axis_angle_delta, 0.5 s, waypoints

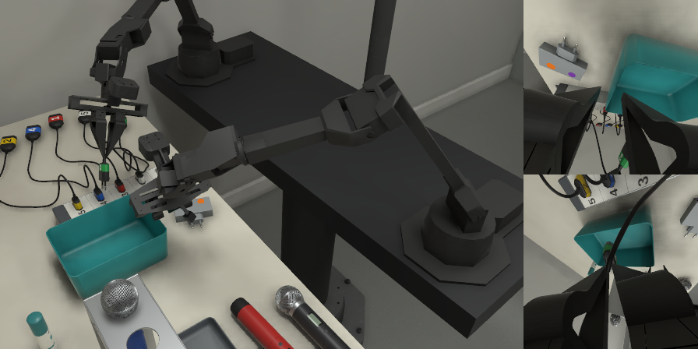R 543 -53 193, 44 44 -78, -90 21 -39, 4. L 504 84 108, 3 -53 -84, 100 -5 7, 26. Camera 800 783 812, -47 -60 -64, -78 62 0

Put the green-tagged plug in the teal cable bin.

right position: 1.8 6.6 -3.2; rotation: 0.30 0.58 -0.76 7.9; gripper: 0.0
left position: -5.6 15.1 6.4; rotation: 0.23 0.28 0.93 25.8; gripper: 2.6
